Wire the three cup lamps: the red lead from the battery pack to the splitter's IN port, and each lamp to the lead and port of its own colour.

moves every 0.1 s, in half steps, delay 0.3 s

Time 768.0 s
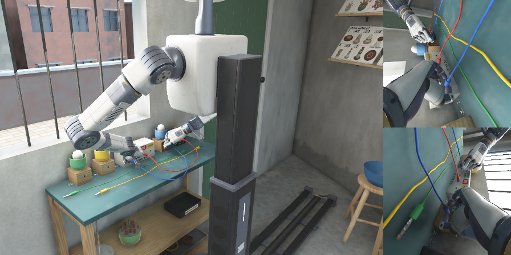C519 R471663643449573545433500426014t518527607i517567608m507543570r490541560l478540554e574575642 L426663594449573545433500425011t517471607i517435608m507456569r490460561l478460555e411584488

R518502485 L515502486r500500502
Lr500500502
Lr500500502
Rm499500501
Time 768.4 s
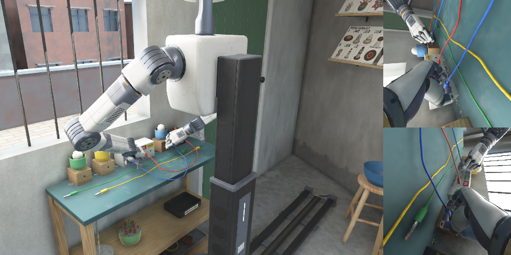C519 R474663641449573545433500426011t518529607i517565608m507544574r490541565l479539559e577576640 L429663591449573545433500425011t517471607i517435608m507456574r490460563l478461559e412585486

hold
Rt500504500i501495500 Lt500495500i500506500
Rt500505500
Ri501495500 Li501506500
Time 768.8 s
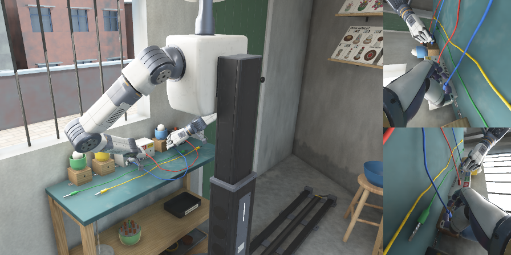C519 R475664640449573545433500426010t518529607i517565608m507544574r490540566l479539559e578576640 L430663591449573545433500425011t517471607i517435608m507456574r490460565l479461559e412585485

Ri500495500 Li501506500
Ri500495500 Lt500499500i501506500
Rt500501500i500495500 Lt500499500i500506500
Rt500502500i501494500 Lt500497500i500506499
